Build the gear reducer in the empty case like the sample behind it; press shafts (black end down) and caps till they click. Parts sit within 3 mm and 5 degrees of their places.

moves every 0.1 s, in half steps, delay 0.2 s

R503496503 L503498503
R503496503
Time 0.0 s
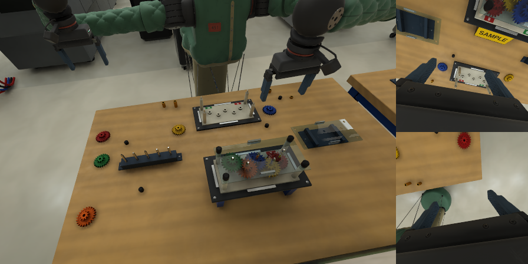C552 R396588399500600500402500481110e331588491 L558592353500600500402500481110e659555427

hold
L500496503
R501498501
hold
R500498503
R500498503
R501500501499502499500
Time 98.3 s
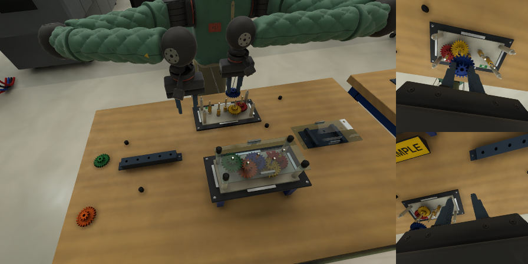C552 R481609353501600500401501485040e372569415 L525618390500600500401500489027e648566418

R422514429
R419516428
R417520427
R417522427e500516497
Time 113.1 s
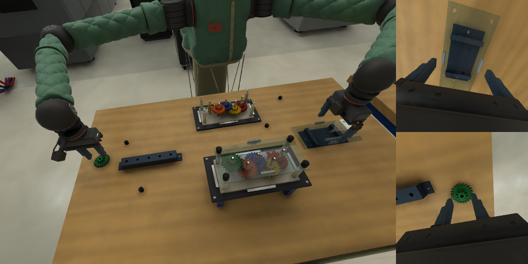C552 R401641332500600499401500486041e346583447 L614632353500600500515500401110e691575454

R503512503
R503502503
hold
R500496503500500500460
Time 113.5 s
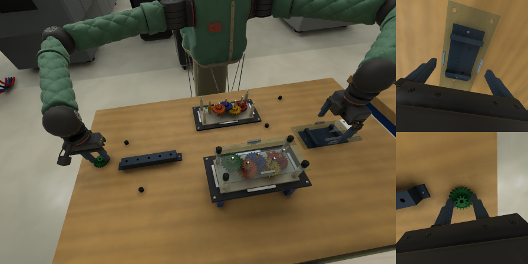C552 R401645332500600499401500486041e346584447 L614632353500600500515500401110e691575454

hold
hold
hold
hold
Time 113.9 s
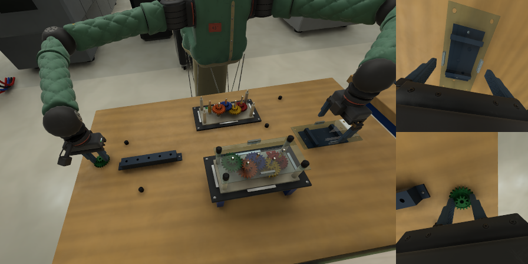C552 R401645332500600500401500486027e346584447 L614632353500600500515500401110e691575454

hold
R503492503
R507472504
R514450509
R539434523500498500500
R568432537
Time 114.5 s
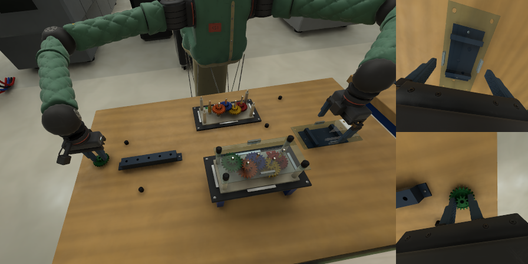C552 R403639333500600499401500486027e346584447 L614632353500600500515500401110e691575454

R587442546e513482479
R597452550
R600462553501498499500
R603468556
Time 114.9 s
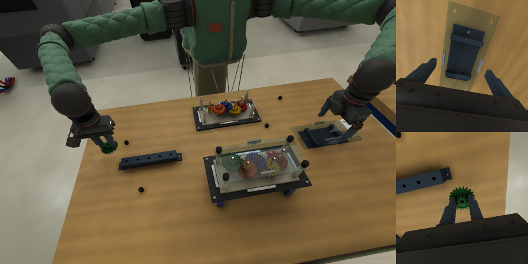C552 R417629341499600499401499485027e346580446 L614632353500600500515500401110e691575454

R601472555
R603474553500498500500
R604476555e527488456
R601478555e530486454
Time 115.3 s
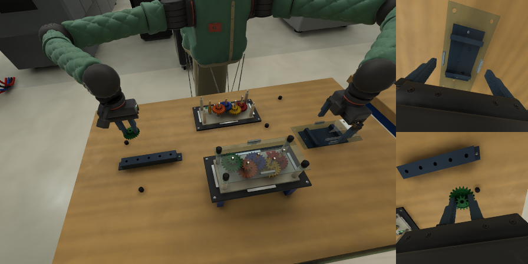C552 R441623353500600499401499483027e349579442 L614632353500600500515500401110e691575454

R601478555501498499500e532488452
R601482555e542486445
R604482555500498500500
R604480555500498500500
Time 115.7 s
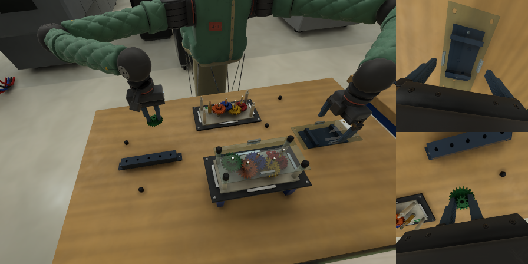C552 R459620363500600500402500483027e355576434 L614632353500600500515500401110e691574454

R604480555
R601484555501498499500
R604488558e563486433
R604490555500498500500e566480433
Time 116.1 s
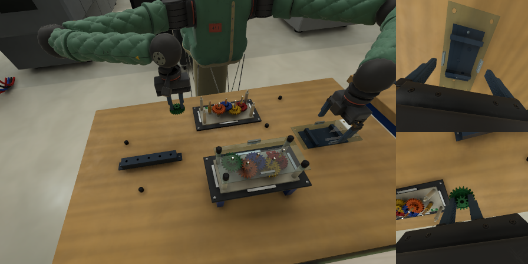C552 R480617373500600500402500481027e364573422 L614632353500600500515500401110e691575454

R601496555e571484433
R598504552500498500500e573492434
R570516537
R544524524
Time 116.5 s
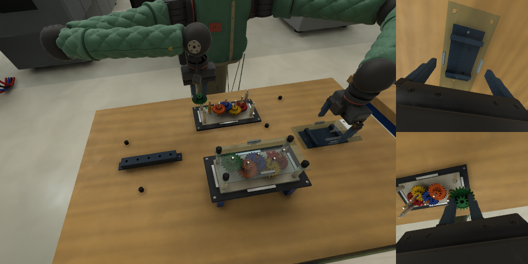C552 R500617384499600500402499480027e377569410 L614632353500600500515500401110e691575454

R515516513
hold
hold
R499498501
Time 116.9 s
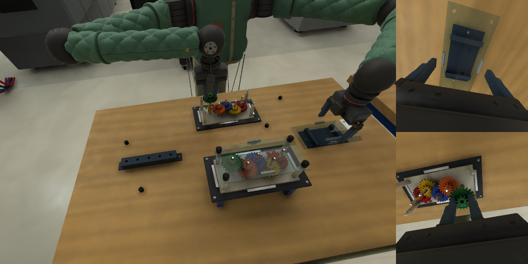C552 R506620387500600500402500480027e382570406 L614632353500600500515500401110e691575454

hold
hold
R499498501
hold
R499498501
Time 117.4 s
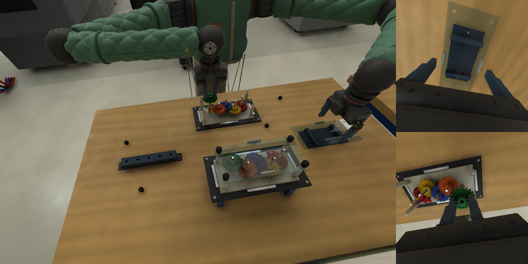C552 R506620387500600500402500480027e382570406 L614632353500600500515500401110e691575454

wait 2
R500508503500498500500
R500520503
R500532503
R499536501 L499500501
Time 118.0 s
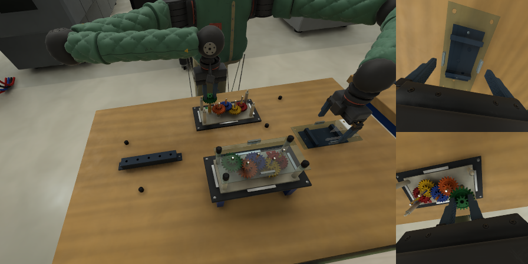C552 R506622387500600500402500479027e381572406 L614632353500600500515500401110e691575454

R499532501 L500512503
R500524503 L501526501
R500512503 L503534503
L500532503
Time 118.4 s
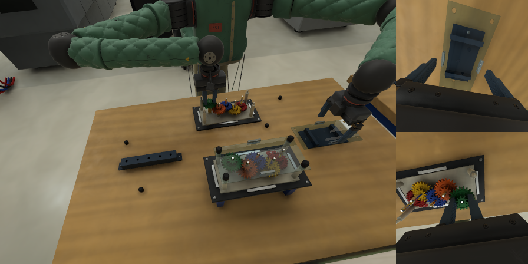C552 R506629387500600500402500479027e381575406 L614634353500600500515500401110e691576454

L500518503
hold
hold
R500498503499500499510 L500498503499500499460
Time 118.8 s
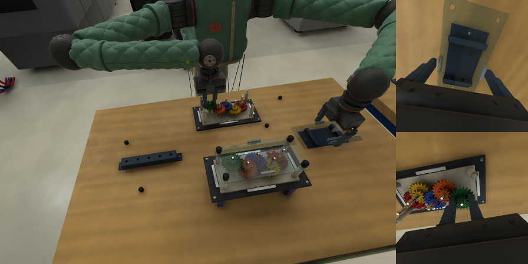C552 R506630387500600500402500479027e381576406 L614640353500600500515500401110e691578454

R500498503499500499508 L500498503500500500460
R500498503500500500500 L500498503500500500460
L499496501500500500460
L499496501500500500490
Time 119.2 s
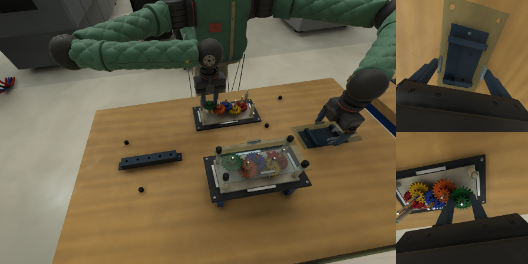C552 R506630387500600500402500479036e381576406 L614640353500600500515500401099e691578454

L500496503500500500490
R500484500 L500484503500500500490
R499460501e506484497 L496460504
R483440494500500500494e491476508 L477436511
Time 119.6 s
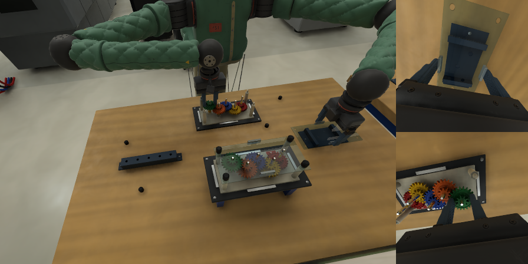C552 R506630387500600500402500479035e381575406 L614639353500600500515500401099e691578454

R453430484e470478527 L449422522
R422444472500502500500e449492545 L419428532
R403472464e437506556 L399444537
R394500461500502500500e436518560 L394468540e461482457
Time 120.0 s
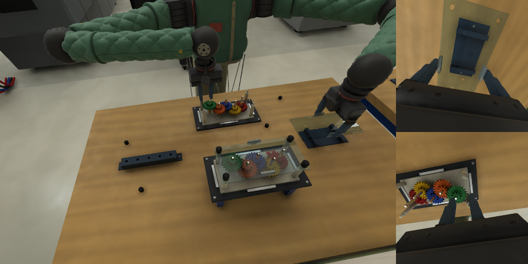C552 R497618384500600500402500480029e374571412 L605626356500600500515500401099e689572451

R393514457e437524562 L389476541
R394518458500502500500e446524559 L391480543
R394520458e449524559 L391484546
R396520459499502501500e456522555 L392482544
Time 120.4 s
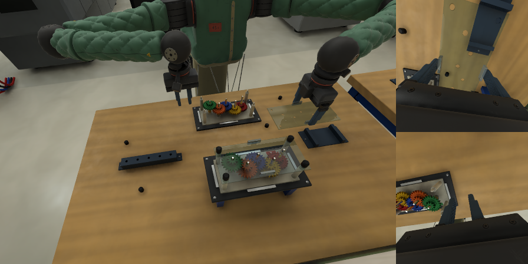C552 R473620373501600500402501481029e361574426 L580621366500600500515500401099e682567444

R397518461499502501500e466520548 L394480543
R399520459499504501500e468518545 L394484543
R396522459e468520545 L391486546
R397524461e476514541 L392486544
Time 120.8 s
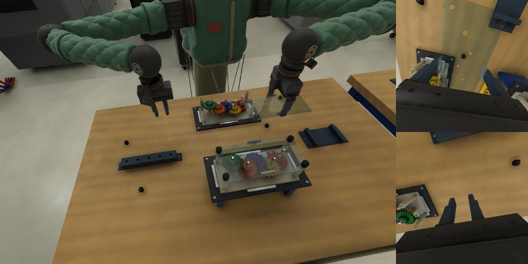C552 R451625365500600500401500483029e351578439 L558618374500600500515500401099e671564434

R396526459499502501500e480514534 L391490546
R403530461e483516531 L395498544
R406532461500502500500 L394496543
R420540470 L412512539
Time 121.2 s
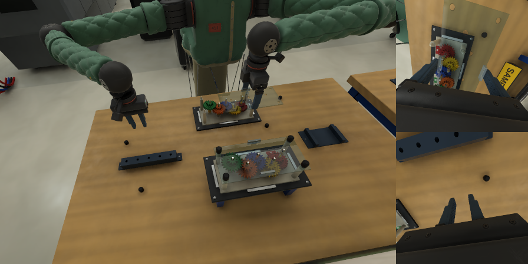C552 R430632356500600500401500484029e345581449 L535616383500600500515500401099e656560424

R449536480499502501500 L440516525
R475526491 L469520514
R493510499 L490510507
hold
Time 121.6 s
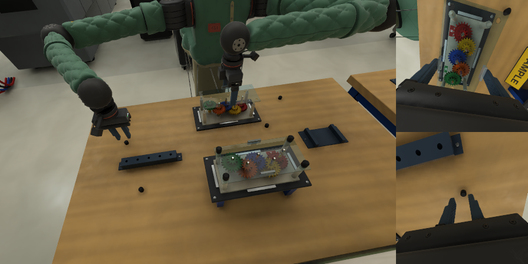C552 R420639352500600500401500485029e343583453 L523621387500600500515500401099e646562418

R503496503
hold
hold
L501498501
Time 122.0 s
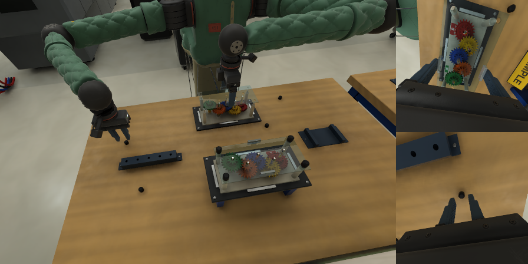C552 R420639352500600500401500485029e343583453 L523620387500600500515500401099e646562417

L504498501
R503494503
hold
hold
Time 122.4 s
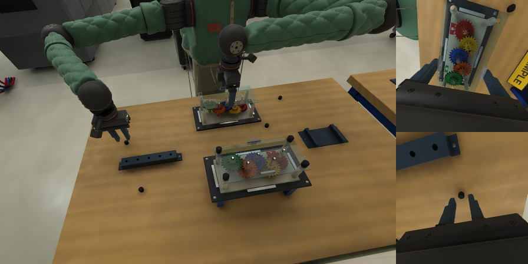C552 R420639352500600500401500485029e343583453 L523621387500600500515500401099e646562418

hold
L501504504
L501512504
L503518503
R503498503 L503516503
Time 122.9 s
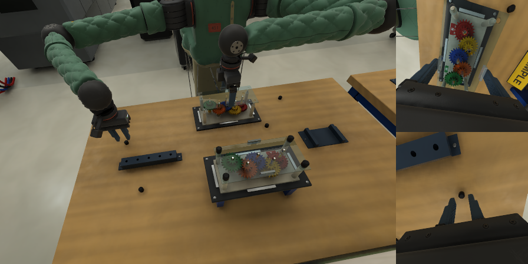C552 R420639352500600500401500485029e343583453 L523622387500600500515500401099e646563417

R503512503 L501514501
R503524503 L500514503
R501530501
R501528501
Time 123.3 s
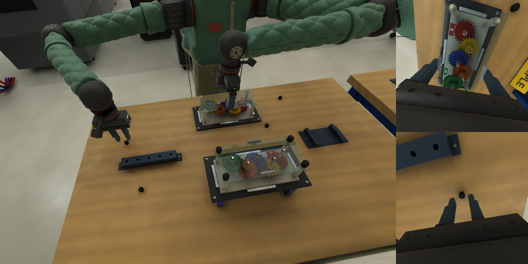C552 R420641352500600499401500485029e343584453 L523625387500600500515500401099e646565417

R501516501
hold
hold
R501496504500500500471 L503498503500500500511
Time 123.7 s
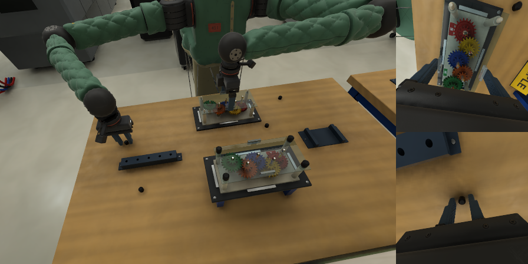C552 R420646352500600500401500485029e343585453 L523626387500600500515500401099e646565417

hold
hold
hold
R504486501 L501484501
R508466506 L501462501
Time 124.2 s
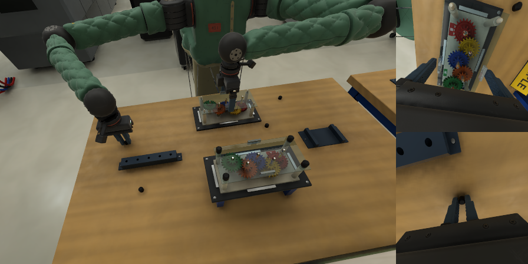C552 R420646352500600500401500485015e343585453 L523626387500600500515500401110e646565417

R525450514 L508448500499508501460
R552442530 L523454495499522501460
R576444540e516484470 L534468489500534500460e514496509
R587452546 L538484485500540500460e517504509
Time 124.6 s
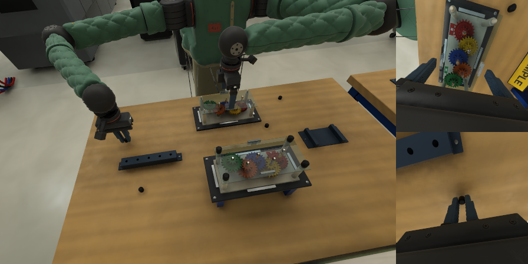C552 R423640354500600500401500485015e343584452 L524620387500600500511500401109e648562419

R590458549 L537494483500540500460
R591464550 L536502485500540500460
R591466550 L536502485499538499477
R591468550 L535502488499538499500
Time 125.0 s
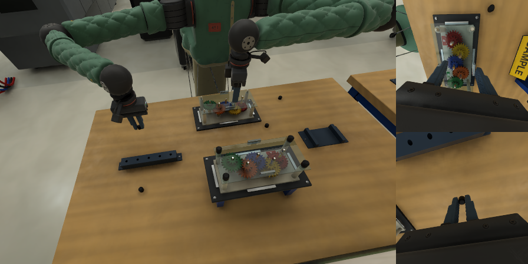C552 R441630363500600499401500485015e347581446 L532617383500600500484500401040e653563421

R593468552e533486448 L538504488500540500500
R591470550e534484447 L535506488500540500500
R593472552e542482442 L537508486500538500500
R591472550e547482440 L536508485500538500500
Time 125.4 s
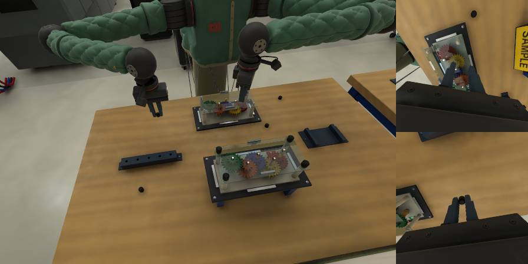C552 R462624374500600499401500485015e352578437 L540619380500600500454500411028e658566424

R591476550e549488438 L537510486500538500500
R596474552e557482433 L536506485500540500500
R593484552e559484434 L535510488500538500500
R591490550e564484434 L535514488500538500500
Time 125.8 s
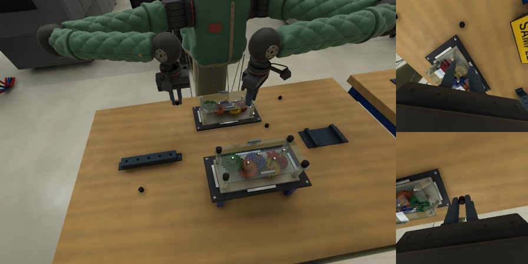C552 R480619384500600499401500485015e362573425 L547621376500600500431500427028e663569427

R579500543 L537514486500540500500
R552512527 L537514486499538501500
R527516516 L534518486497538500500
R508510509 L534522486499538499500
